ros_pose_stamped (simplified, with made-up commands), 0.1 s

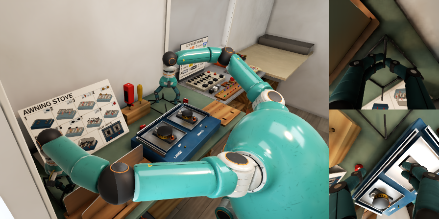R 567 -150 153, 1 0 -100, -78 -62 -1, 81, tips 0 -50 146, 12 48 146, -12 48 146. L 600 469 58, 0 0 -100, 82 57 0, 0, tips 0 9 144, 12 -7 145, -12 -7 146. Base. Camera 47 699 752, 44 -71 -55, -83 -56 5
right_pose: {position: {x: 0.5670, y: -0.1502, z: 0.1533}, orientation: {x: -0.901, y: 0.434, z: -0.002, w: 0.003}}
right_gripper: {position: 0.0806}
right_thumb: {thumb_x: 0.0000, thumb_y: -0.0499, thumb_z: 0.1456}
right_index: {index_x: 0.0115, index_y: 0.0478, index_z: 0.1465}
right_middle: {middle_x: -0.0115, middle_y: 0.0478, middle_z: 0.1465}
left_pose: {position: {x: 0.5998, y: 0.4690, z: 0.0585}, orientation: {x: 0.466, y: 0.885, z: 0.000, w: 0.001}}
left_gripper: {position: 0.0000}
left_thumb: {thumb_x: 0.0000, thumb_y: 0.0093, thumb_z: 0.1443}
left_index: {index_x: 0.0115, index_y: -0.0071, index_z: 0.1455}
left_middle: {middle_x: -0.0115, middle_y: -0.0070, middle_z: 0.1460}
base: {forward: 0.0000, left: 0.0000, turn_left: 0.000}

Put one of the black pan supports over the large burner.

right_pose: {position: {x: 0.5667, y: -0.1504, z: 0.1536}, orientation: {x: -0.901, y: 0.434, z: -0.002, w: 0.003}}
right_gripper: {position: 0.0814}
right_thumb: {thumb_x: 0.0000, thumb_y: -0.0498, thumb_z: 0.1457}
right_index: {index_x: 0.0115, index_y: 0.0481, index_z: 0.1465}
right_middle: {middle_x: -0.0115, middle_y: 0.0482, middle_z: 0.1465}
left_pose: {position: {x: 0.5998, y: 0.4690, z: 0.0865}, orientation: {x: 0.465, y: 0.885, z: 0.001, w: 0.001}}
left_thumb: {thumb_x: 0.0000, thumb_y: -0.0226, thumb_z: 0.1224}
left_index: {index_x: 0.0115, index_y: 0.0185, index_z: 0.1308}
left_middle: {middle_x: -0.0115, middle_y: 0.0192, middle_z: 0.1304}
